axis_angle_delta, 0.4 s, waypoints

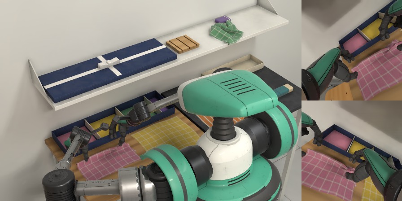R 573 79 849, -1 23 -97, 100 0 -1, 40, tips 15 19 124, 24 74 125, 6 74 125, -10 40 66, -21 40 59. L 573 236 847, -1 -12 -99, -100 5 1, 40, tips 15 -19 124, 24 -74 125, 6 -75 125, -10 -40 66, -21 -39 60. Base. Camera -683 749 2119, 66 -44 -60, -55 -83 0

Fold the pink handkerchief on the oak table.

right position: 0.2 0.7 0.1; rotation: 0.58 -0.81 -0.11 0.7; gripper: 4.0; thumb: 0.0 0.0 0.0; index: 0.0 0.0 0.0; middle: 0.0 0.1 0.0; ring: 0.0 -0.1 0.0; little: 0.0 0.0 0.0
left position: 0.2 0.2 0.0; rotation: 0.06 -0.03 1.00 2.6; gripper: 4.0; thumb: 0.0 0.0 0.0; index: 0.0 0.1 0.0; middle: 0.0 0.0 0.0; little: 0.0 0.0 0.0
